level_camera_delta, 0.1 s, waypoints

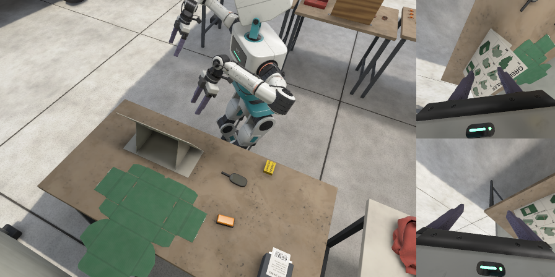R -167 894 1342, -40 91 -12, 29 0 -96, 128. L -21 893 864, -40 91 -12, 29 0 -96, 70. Base. Camera 1220, 3 80 60, 100 -4 0

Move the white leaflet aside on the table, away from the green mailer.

R500501500499499500500 L500500500500499500500 B555500499
